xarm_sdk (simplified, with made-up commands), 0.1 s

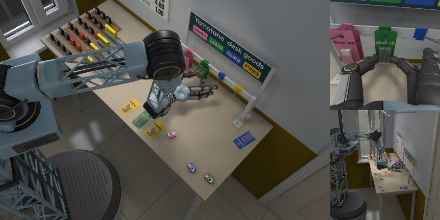R 812 74 964, 93 35 -11, 35 -94 0, 28, tips 0 -28 176, 30 107 171, 0 24 178, -30 94 176. Base. Camera 303 -620 2087, 23 45 -86, 92 -39 4
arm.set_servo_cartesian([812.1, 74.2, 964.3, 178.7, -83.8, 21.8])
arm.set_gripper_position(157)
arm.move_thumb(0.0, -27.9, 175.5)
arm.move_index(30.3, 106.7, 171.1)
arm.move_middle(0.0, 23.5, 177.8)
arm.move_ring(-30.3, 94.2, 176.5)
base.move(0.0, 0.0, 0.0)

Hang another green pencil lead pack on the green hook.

arm.set_servo_cartesian([812.0, 74.1, 964.4, 178.6, -83.8, 21.9])
arm.set_gripper_position(149)
arm.move_thumb(0.0, -28.9, 175.5)
arm.move_index(30.3, 106.6, 171.1)
arm.move_middle(0.0, 24.6, 177.8)
arm.move_ring(-30.3, 94.3, 176.4)
base.move(-0.1, 0.0, 0.0)
